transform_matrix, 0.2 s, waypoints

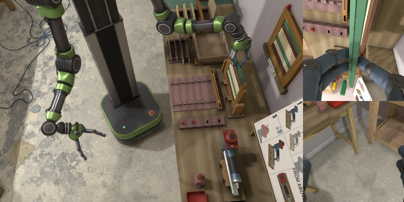R 516 -347 186, 74 37 -56, 41 -91 -6, 126, tips 0 -75 146, 12 74 147, -12 74 147. L 542 513 308, 38 -26 -89, 42 90 -9, 6, tips 0 12 145, 12 -12 146, -12 -12 147. Base. Camera 1074 -216 1395, -46 18 -87, 48 88 -7
right matrix: 0.533 0.407 0.741 0.516 0.188 -0.912 0.366 -0.347 0.825 -0.056 -0.563 0.186; gripper: 0.126; thumb: 0.000 -0.075 0.146; index: 0.012 0.074 0.147; middle: -0.012 0.074 0.147
left matrix: -0.824 0.419 0.381 0.542 0.338 0.903 -0.264 0.513 -0.455 -0.089 -0.886 0.308; gripper: 0.006; thumb: 0.000 0.012 0.145; index: 0.012 -0.012 0.146; middle: -0.012 -0.012 0.147
base: 0.000 0.000 0.000

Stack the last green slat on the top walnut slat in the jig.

right matrix: 0.533 0.407 0.742 0.516 0.187 -0.912 0.366 -0.348 0.825 -0.056 -0.562 0.186
left matrix: -0.824 0.419 0.382 0.551 0.342 0.905 -0.255 0.533 -0.452 -0.079 -0.888 0.312; gripper: 0.000; thumb: 0.000 -0.002 0.138; index: 0.012 -0.001 0.141; middle: -0.012 0.001 0.141
